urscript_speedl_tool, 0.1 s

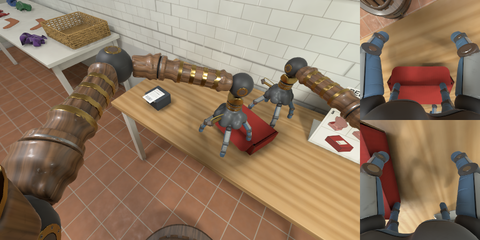R 496 670 632, -1 100 -1, 97 0 -24, 195, tips 0 -110 179, 110 0 179, 0 110 179, -109 0 179. L 207 628 457, 0 100 1, -97 0 24, 195, tips 0 109 179, 110 0 179, -1 -111 178, -110 -1 179. Base. Camera 730, 0 76 65, 100 0 0

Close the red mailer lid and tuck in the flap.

speedl(in_tool([0.000, 0.000, 0.000, 0.00, 0.00, 0.00]), a=5) # right
rq_move(0) # right
set_thumb([0.000, 0.000, 0.000]) # right
set_index([0.000, 0.000, 0.000]) # right
set_middle([0.000, 0.000, 0.000]) # right
set_ring([0.000, 0.000, 0.000]) # right
speedl(in_tool([0.085, 0.085, -0.166, 0.00, 0.00, 0.00]), a=5) # left
rq_move(0) # left
set_thumb([0.000, 0.000, 0.000]) # left
set_index([0.000, 0.000, 0.000]) # left
set_middle([0.000, 0.000, 0.000]) # left
set_ring([0.000, 0.000, 0.000]) # left
set_base([0.000, 0.000, 0.00])
